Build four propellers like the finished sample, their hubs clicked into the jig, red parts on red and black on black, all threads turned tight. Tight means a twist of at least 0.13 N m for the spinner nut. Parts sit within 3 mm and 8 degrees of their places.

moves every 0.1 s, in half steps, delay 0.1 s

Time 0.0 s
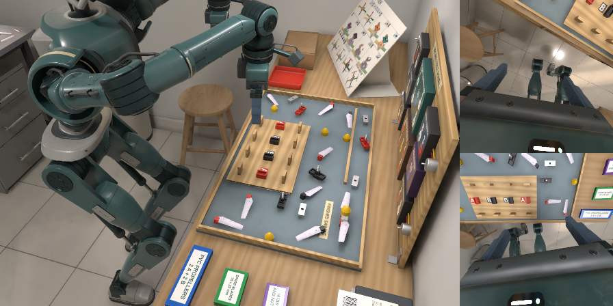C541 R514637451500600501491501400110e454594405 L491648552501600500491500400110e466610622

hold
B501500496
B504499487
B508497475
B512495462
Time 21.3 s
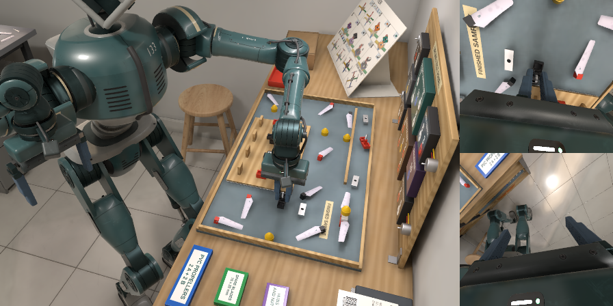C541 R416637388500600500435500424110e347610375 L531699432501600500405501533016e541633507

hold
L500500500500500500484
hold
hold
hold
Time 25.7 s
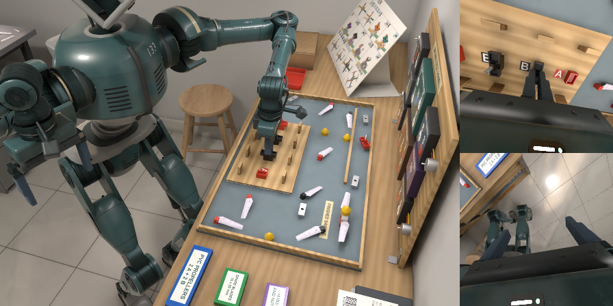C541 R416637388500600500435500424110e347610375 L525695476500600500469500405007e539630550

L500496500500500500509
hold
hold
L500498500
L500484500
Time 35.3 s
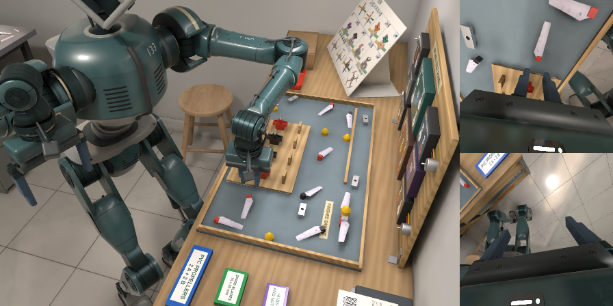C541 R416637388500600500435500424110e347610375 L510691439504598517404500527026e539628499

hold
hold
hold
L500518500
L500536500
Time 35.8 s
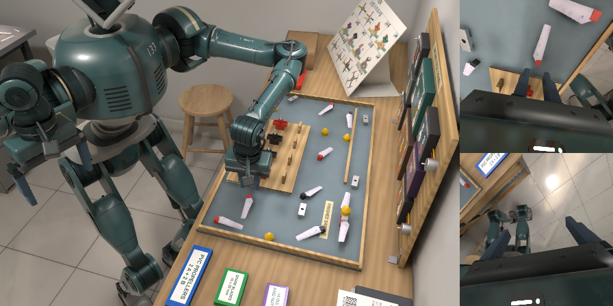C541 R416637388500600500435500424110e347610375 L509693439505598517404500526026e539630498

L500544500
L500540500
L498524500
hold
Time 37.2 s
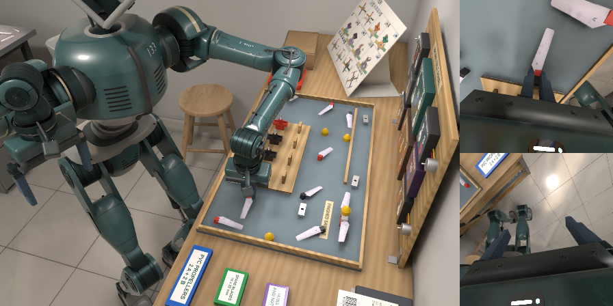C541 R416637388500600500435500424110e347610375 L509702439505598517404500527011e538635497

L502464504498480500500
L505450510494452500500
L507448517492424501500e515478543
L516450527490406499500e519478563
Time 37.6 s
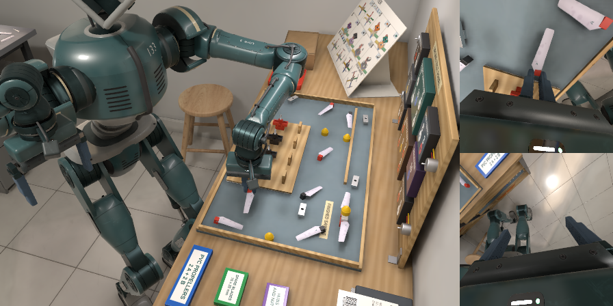C541 R416637388500600500435500424110e347610375 L510696440502599515401500510011e539633500

L521456535490398497500e518480573
L525464542490396495500
L530468546491398493500
L529478544493408492500
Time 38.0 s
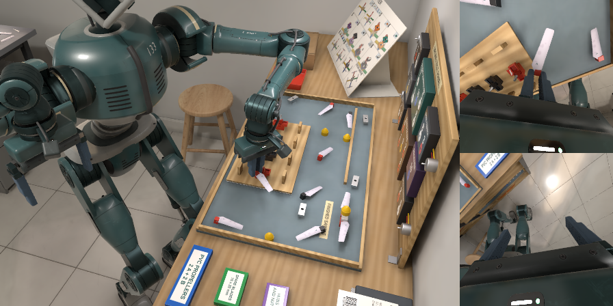C541 R416637388500600500435500424110e347610375 L514687447496600506418500443011e543628515

L527490538495420492500
L520512529498442494500
L512530521500464496500
L507538512500484498500
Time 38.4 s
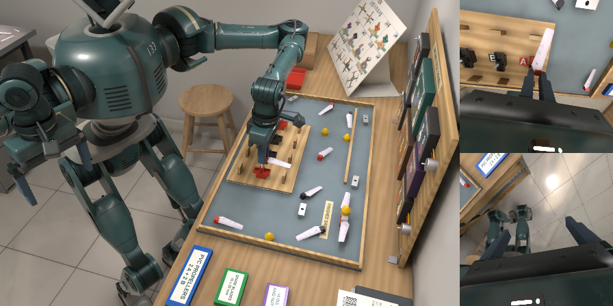C541 R416637388500600500435500424110e347610375 L519684454499600500459499409011e543628527

L502534504
L500522500
hold
hold
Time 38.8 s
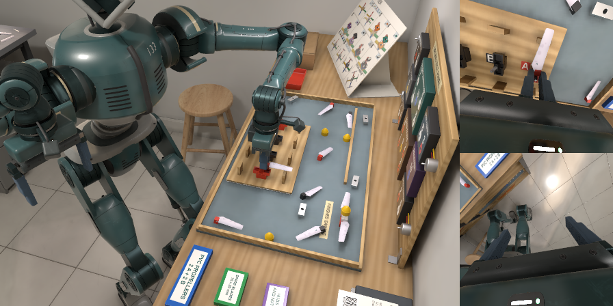C541 R416637388500600500435500424110e347610375 L520691457500600500469500405011e543631529

hold
L500504498500498500500
L500510498500496500500
L500516500500496500500
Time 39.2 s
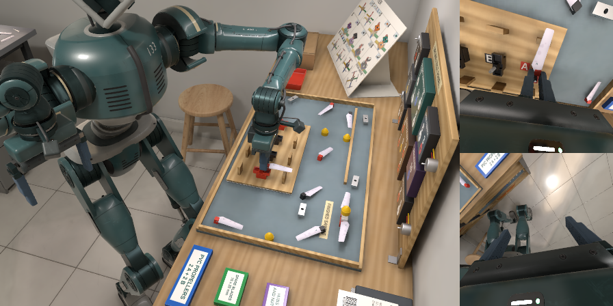C541 R416637388500600500435500424110e347610375 L520692456500600500470500405011e543631529

L500514500e500500498
L498510502e500496498
hold
hold
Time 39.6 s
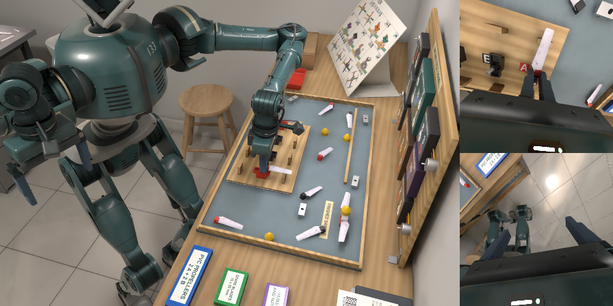C541 R416637388500600500435500424110e347610375 L520694456500600500471500404011e543631528

L500500498
L502500496
hold
L504502500
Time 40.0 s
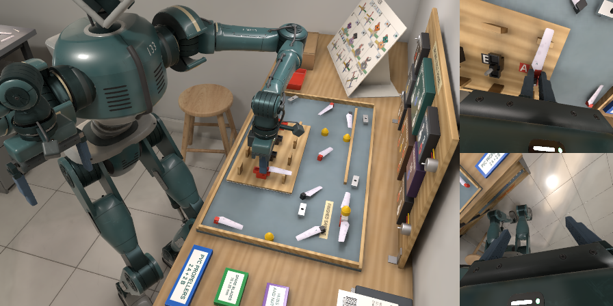C541 R416637388500600500435500424110e347610375 L520695456500600500471500404011e543631528

L502504502
hold
hold
L502504502500500500510
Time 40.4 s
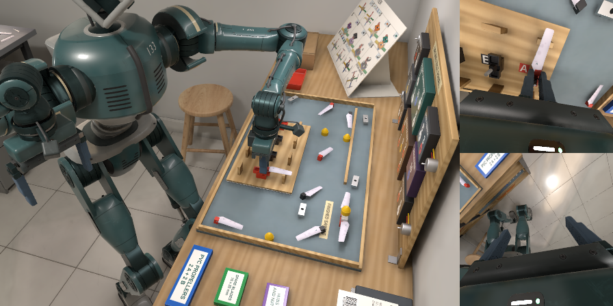C541 R416637388500600500435500424110e347610375 L520695456500600499471499404011e543631528

L502504502500500500509
hold
hold
L500490500
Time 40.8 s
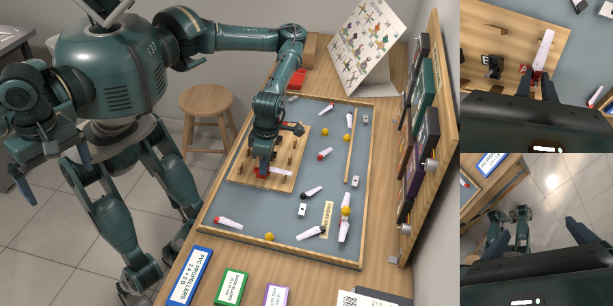C541 R416637388500600500435500424110e347610375 L520695457500600499471499404020e543632529

L500470500
L511450491500486502500
L530442476502462506500
L556456452503436512500
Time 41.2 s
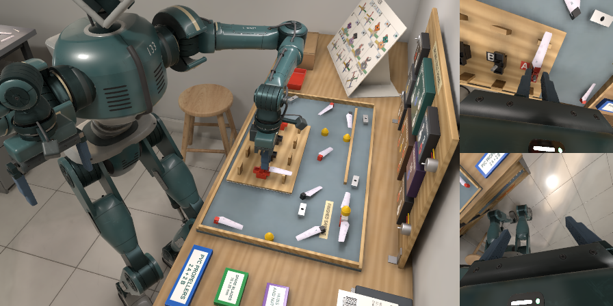C541 R416637388500600500435500424110e347610375 L522688455499600499478499403020e543630529

L581484430499412518500
L588514423497404518500
L581534430495410516500e497518460
L558542449495434510500e498514468
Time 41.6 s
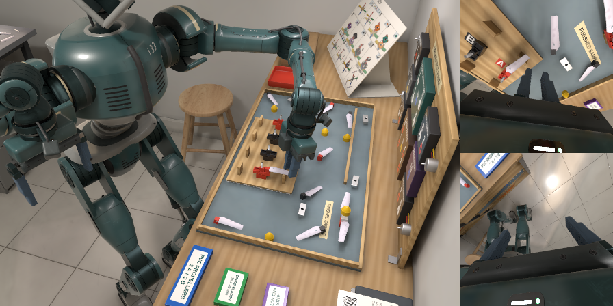C541 R416637388500600500435500424110e347610375 L538686441487599495538500407020e543630521

L532542473496464504500e497516488
L511532491
L502516498
L500506500500500498500
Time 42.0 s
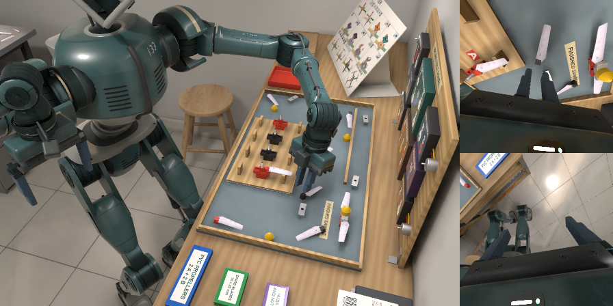C541 R416637388500600500435500424110e347610375 L544693436485598490558500419020e542633517

hold
hold
L500518500498500500500
L500536500
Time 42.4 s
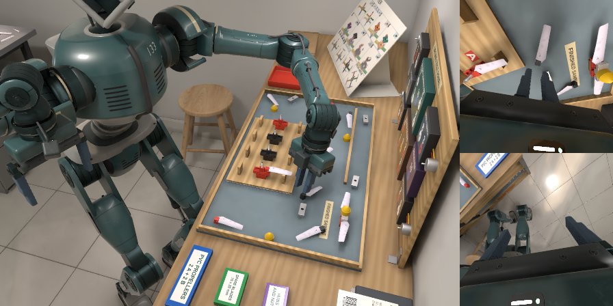C541 R416637388500600500435500424110e347610375 L544694436486599490559500419020e542633517

L500546502
L500540500
L500524500500500498500
hold
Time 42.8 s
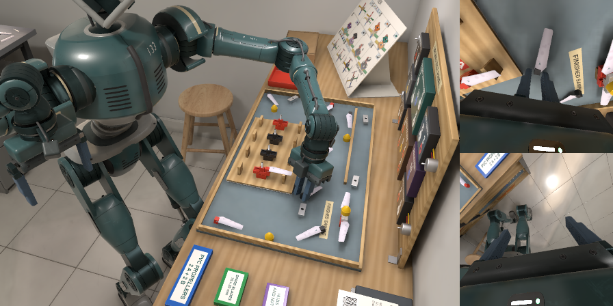C541 R416637388500600500435500424110e347610375 L544702436486598489559499419020e542637517

L500500500
hold
L500500500500500500480
hold
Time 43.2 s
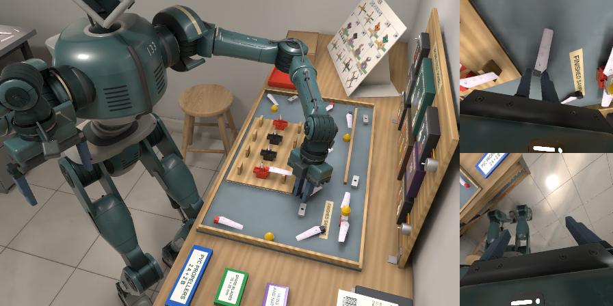C541 R416637388500600500435500424110e347610375 L544703436487598489559499419019e542637517

hold
hold
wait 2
L500478502500504500500
L495456512502512498500
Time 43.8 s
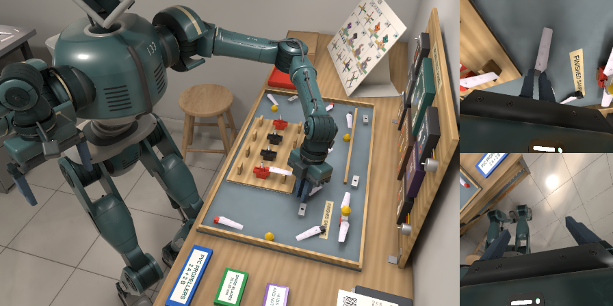C541 R416637388500600500435500424110e347610375 L544703436487598489559499419011e542637517

L481434542504534494500
L466428577505560490500
L456436604505576488500e502462584
L449452618505582488500e495468597
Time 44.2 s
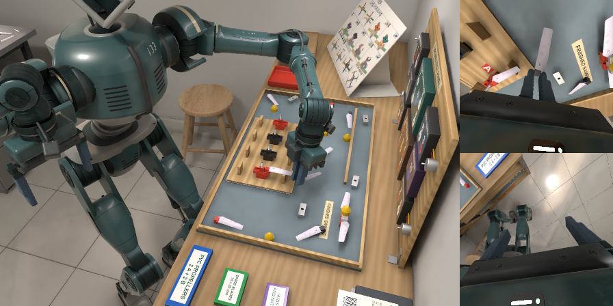C541 R416637388500600500435500424110e347610375 L540691445489599494538498408011e543632524

L447470620503580486500e488476601
L450484612501574488500e481484596
L460508583501554492500
L474528552500530496500
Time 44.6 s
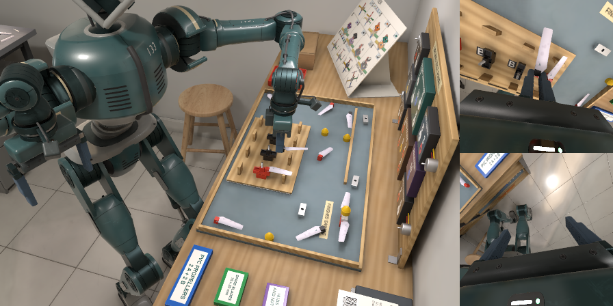C541 R416638388500600500435500424110e347610375 L530683468498600499483499402011e541627544

L488542525500512498500
L497540510
L498524502
hold
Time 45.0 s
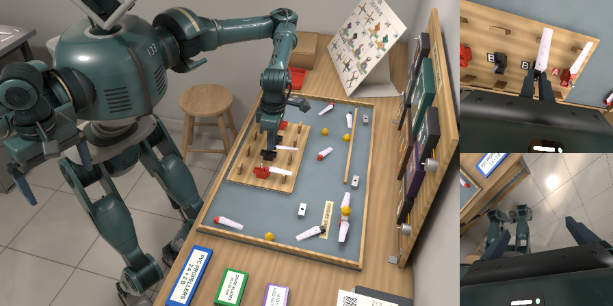C541 R416637388500600500435500424110e348610375 L527690475500600499469499405011e538629550

hold
hold
L500504500500504500500
L498510500500506498500
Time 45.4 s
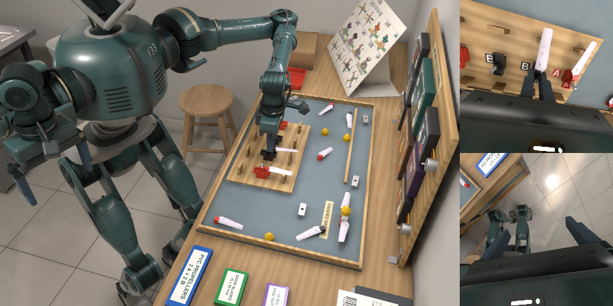C541 R416637388500600500435500424110e348610375 L526691476501600499469499405011e538629550

L498514500
L498514500
L500510502
L498504502
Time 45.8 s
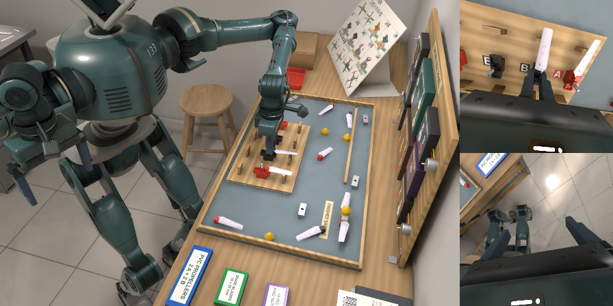C541 R416637388500600500435500424110e348610375 L526694476501600499467499406011e538630550

L498504500
L498502498
L500502496
L502502498
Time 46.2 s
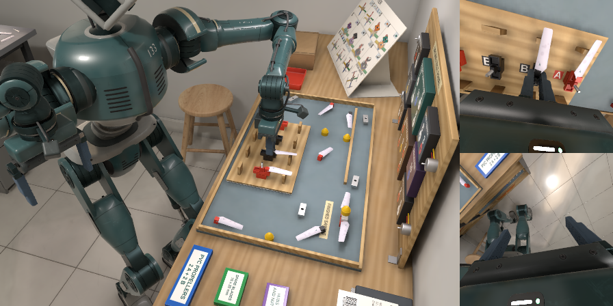C541 R416637388500600500435500424110e348610375 L526694476502600499467499406011e539630550

L502502500
L502504502
hold
hold
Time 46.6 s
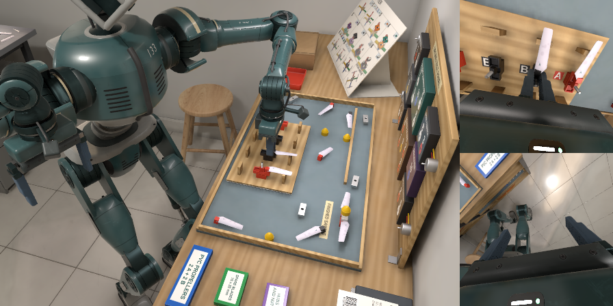C541 R416637388500600500435500424110e348610375 L526695476501600499467499406011e538630550

hold
L500502500500500500510
L500502500500500500509
hold
L502500500
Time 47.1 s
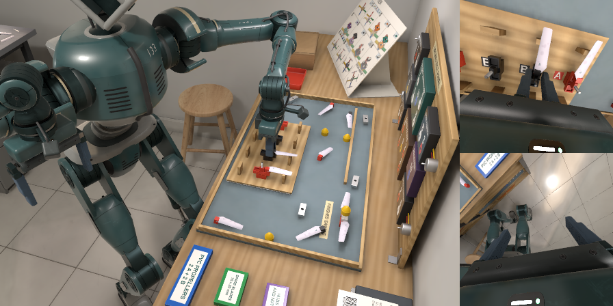C541 R416637388500600500435500424110e348610375 L526695476501600499467499406020e538630550

L500488500
L500468500
L508452501500494500500
L522444500500482502500
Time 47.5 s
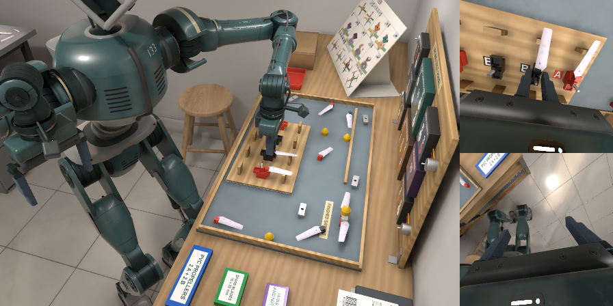C541 R416637388500600500435500424110e348610375 L526692476501600499467499406020e538629551

L548454500503456508506
L578476500503426514500
L600498500499404516500e498496502
L608514500497394516500e498498504
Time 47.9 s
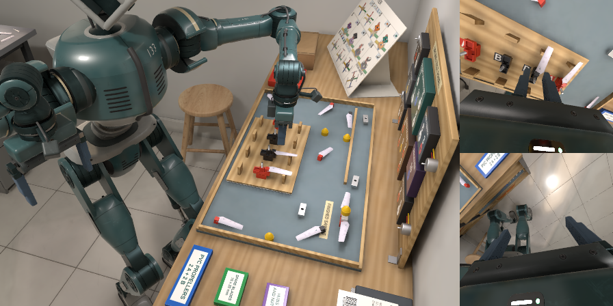C541 R416637388500600500435500424110e348610375 L536683476496600499497499400026e538627552

L604524498495398514500e500502500
L592534497493410513500
L568538497495434508500
L538536497496464502500
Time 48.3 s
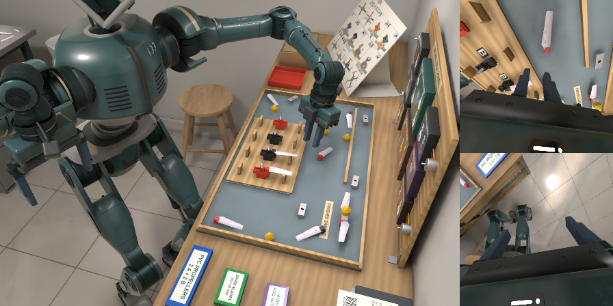C541 R416638388500600500435500424110e347610375 L557688476488599490564500423026e538628552

L514528497498488500500
L504514500
hold
hold
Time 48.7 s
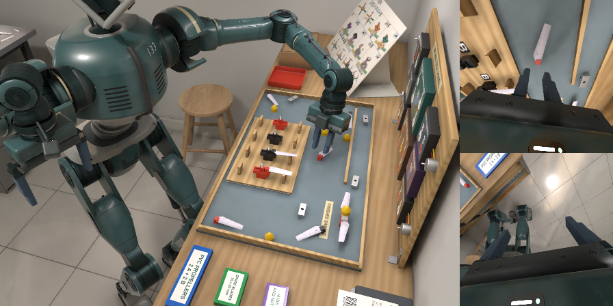C541 R416637388500600500435500424110e347610375 L563693475488598486575500434026e538630551

hold
L500518500500500498500
L500536500
L500546500500500498500
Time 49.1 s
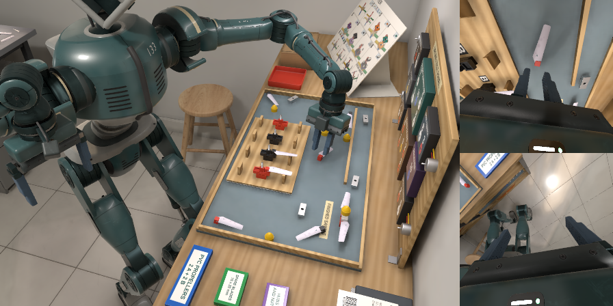C541 R416637388500600500435500424110e347610375 L563696475489598486575500434026e538630551

L500540500
L500524500
hold
hold
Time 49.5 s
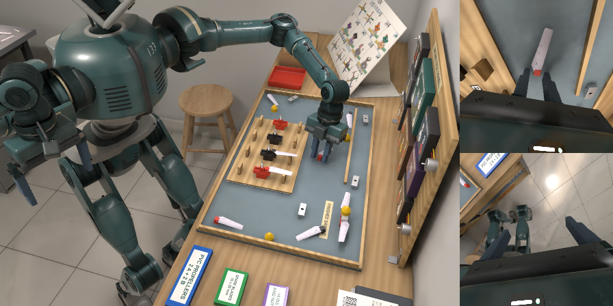C541 R416637388500600500435500424110e347610375 L563702475489598486575499434026e538632550

L500500500498500500474
hold
hold
hold
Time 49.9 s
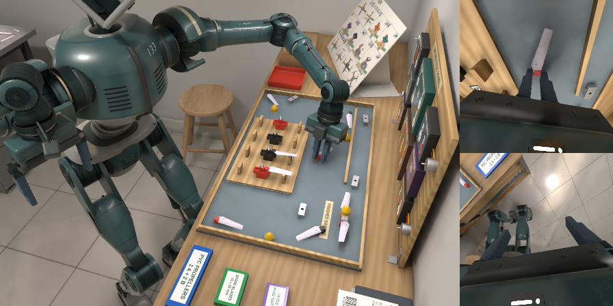C541 R416637388500600500435500424110e347610375 L563702475489598485575498434013e538632551

hold
hold
hold
hold
L496478504502504500500
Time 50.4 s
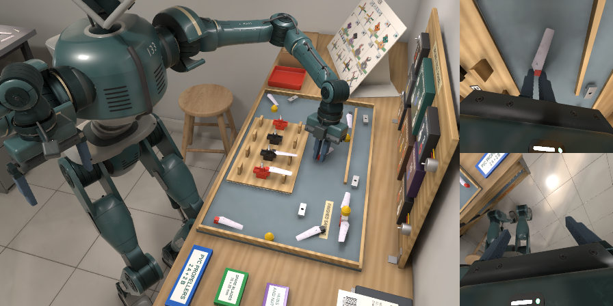C541 R416637388500600500435500424110e347610375 L563702475489598485575498434011e538632551

L491456513502514498500
L473436542504544494500
L454432578507576491500
L438440603507596487500
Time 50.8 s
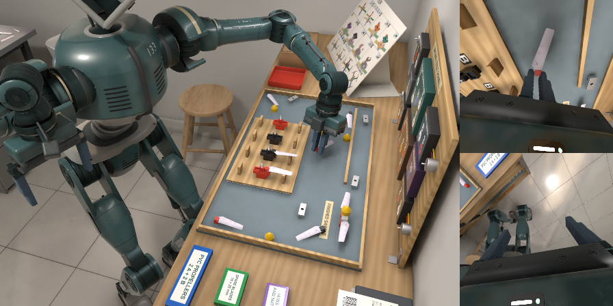C541 R416637388500600500435500424110e347610375 L560695479490599488565498424011e537630555

L431454614507600487500
L429470616505598486500
L434482607503592488500
L448506580501566492500
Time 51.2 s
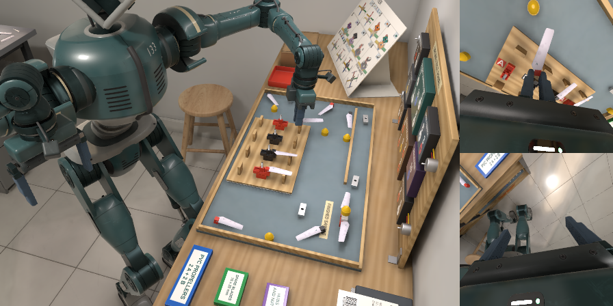C541 R416637388500600501435500424110e347610375 L547684501496600498502498400011e525625574

L466526551500538496500
L484538525500516498500
L495538510
L498526502
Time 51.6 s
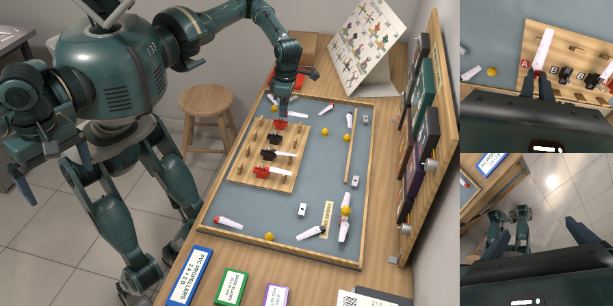C541 R416637388500600500435500424110e347610375 L539688513501600499469499405011e514623585

hold
hold
hold
L502506500500498500500
L502512500500496500500
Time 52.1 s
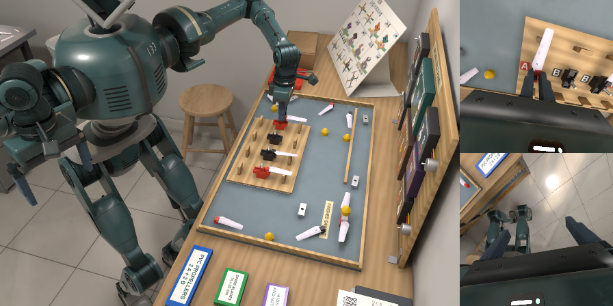C541 R416637388500600500435500424110e347610375 L539691514501600499469499405011e514623584

L500516500500496500500
L500514500
L498508502
hold
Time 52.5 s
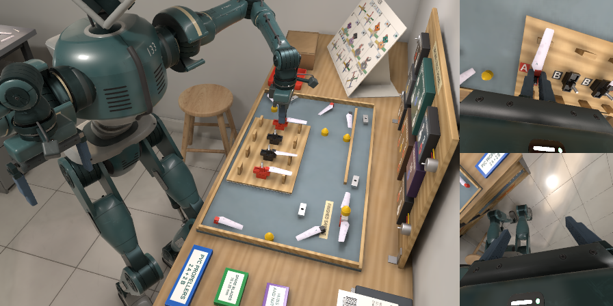C541 R416637388500600500435500424110e347610375 L539694514501600499471499404011e515623584

L498502500
L498502498
L500502496
L502502496
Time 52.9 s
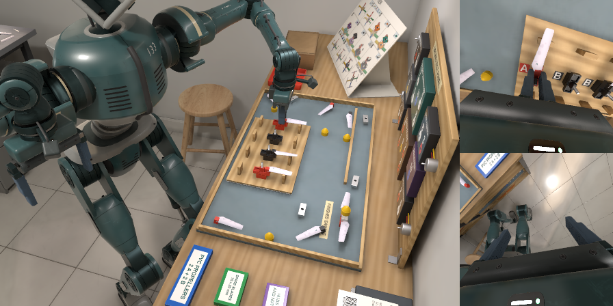C541 R416637388500600500435500424110e347610375 L539695514501600499471499404011e515623584

L504502500
L504504502
hold
hold
